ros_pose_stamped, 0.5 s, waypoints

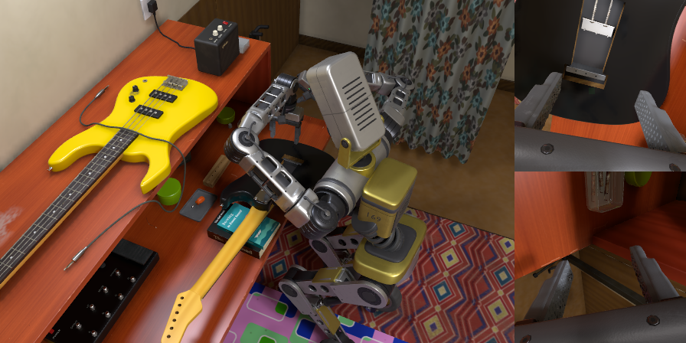R 450 -331 159, 71 2 -70, 67 30 68, 60. L 332 -69 203, -2 7 -100, 99 15 -1, 76. Base. Camera -303 1009 1368, 39 -56 -73, -84 -55 -3
right_pose: {position: {x: 0.4504, y: -0.3311, z: 0.1592}, orientation: {x: 0.543, y: 0.747, z: 0.234, w: 0.305}}
right_gripper: {position: 0.0600}
left_pose: {position: {x: 0.3322, y: -0.0690, z: 0.2026}, orientation: {x: -0.651, y: -0.758, z: -0.020, w: 0.032}}
left_gripper: {position: 0.0763}
base: {forward: 0.0000, left: 0.0000, turn_left: 0.000}

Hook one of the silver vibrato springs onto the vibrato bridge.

right_pose: {position: {x: 0.4994, y: -0.3122, z: 0.0975}, orientation: {x: 0.599, y: 0.747, z: 0.008, w: 0.289}}
left_pose: {position: {x: 0.3324, y: -0.0691, z: 0.2024}, orientation: {x: -0.651, y: -0.758, z: -0.020, w: 0.032}}
base: {forward: -0.0001, left: 0.0000, turn_left: 0.000}
